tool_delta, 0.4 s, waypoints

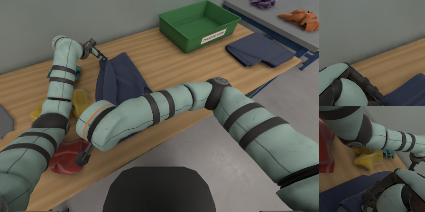R -174 384 142, 0 100 0, -69 0 72, 0, tips 14 35 103, 19 45 106, 5 42 106. L -299 423 543, 46 85 27, 51 0 -86, 0, tips 12 -25 105, 18 -38 104, 3 -38 105. Base. Head 0 48. Camera 479, 0 87 50, 100 0 0

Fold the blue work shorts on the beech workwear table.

R461492451501500498501t502523489i497482491m499491495 L527502492500504500499t504470488i497517491m502508495 B499501500 E500500
